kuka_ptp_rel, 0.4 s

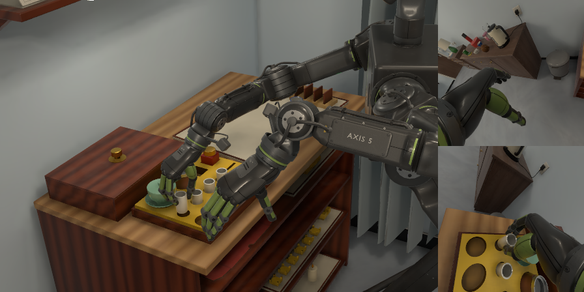R joints 67 2 -74 70 45 -61 29, 558 121 888, 2 1 -100, 79 62 2, 24, tips 16 27 125, 25 65 125, 6 66 125, -10 43 56, -22 42 51. L joints 60 113 -47 123 84 -68 41, 341 490 1097, 0 0 -100, -92 -38 0, 96, tips 15 12 123, 21 -106 124, 4 -106 125, -13 -107 122, -28 -104 102. Torso joints 424. Base. Camera 185 1368 1750, 18 -86 -49, -98 -18 -6

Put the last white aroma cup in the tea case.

R: PTP_REL {A1 -1.59, A2 0.14, A3 -0.78, A4 -0.08, A5 -1.90, A6 1.52, A7 0.59}
R: GRIP(9.2)
